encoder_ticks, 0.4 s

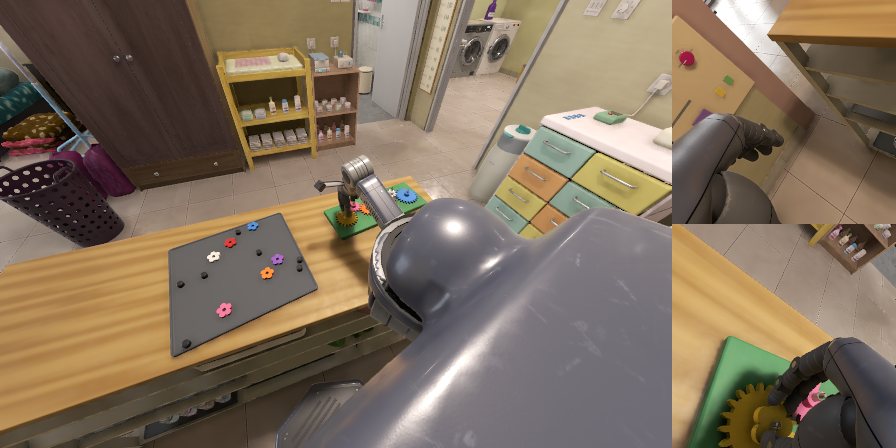R joints 81 43 -57 90 25 -85 18, 428 -522 857, -15 3 -99, 78 -61 -14, 21, tips 15 27 124, 24 61 125, 6 64 125, -10 43 56, -22 42 51. L joints 106 4 -61 127 12 -92 -10, 331 410 875, 0 0 -100, -87 -50 0, 96, tips 15 12 123, 21 -106 124, 4 -106 125, -13 -107 122, -28 -104 102. Torso joints 560. Base. Head -50 48. Camera 83 -61 1420, 43 -51 -74, -76 -65 0
2973,2538,1395,3074,2334,1077,2255,21,15,27,124,24,61,125,6,64,125,-10,43,56,-22,42,51,3257,2094,1355,3488,2183,1001,1935,96,15,12,123,21,-106,124,4,-106,125,-13,-107,122,-28,-104,102,560,0,0,2048,1484,2592

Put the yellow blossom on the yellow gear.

2974,2538,1396,3075,2334,1077,2253,31,15,21,124,24,67,125,6,70,125,-10,42,56,-22,42,51,3257,2094,1355,3489,2183,1000,1935,96,15,12,123,21,-106,124,4,-106,125,-13,-107,122,-28,-104,102,560,0,0,2048,1484,2592
